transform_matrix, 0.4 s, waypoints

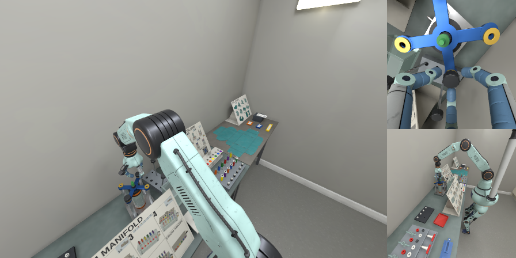R 582 -5 210, 0 0 -100, 100 7 0, 39, tips 0 -28 147, 24 14 147, -24 14 146. Base. Camera 29 143 804, 57 -63 -53, -74 -67 0
matrix: -0.068 0.998 -0.003 0.582 0.998 0.068 -0.002 -0.005 -0.002 -0.003 -1.000 0.210; gripper: 0.039; thumb: 0.000 -0.028 0.147; index: 0.024 0.014 0.147; middle: -0.024 0.014 0.146
base: 0.000 0.000 0.000

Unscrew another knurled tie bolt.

matrix: 0.737 0.676 -0.004 0.582 0.676 -0.737 0.001 -0.005 -0.003 -0.003 -1.000 0.210; thumb: 0.000 -0.028 0.146
